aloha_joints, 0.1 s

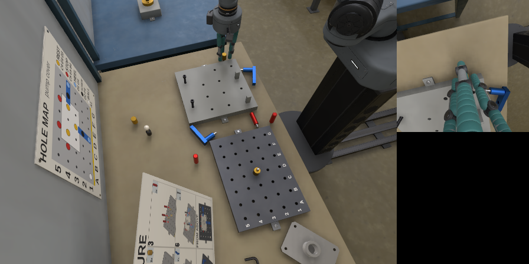R joints -18 63 43 110 -8 30 7, 460 -210 896, 0 -1 -100, -87 -50 0, 32. Torso joints 823. Base. Camera 731 486 1606, -9 -47 -88, -96 26 -4
[-0.307, 1.101, 0.759, 1.924, -0.142, 0.527, 0.130, 0.25, 0.823, 0.000, 0.000, 0.000]

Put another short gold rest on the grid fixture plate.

[-0.307, 1.102, 0.760, 1.924, -0.142, 0.526, 0.130, 0.00, 0.823, 0.000, 0.000, 0.000]
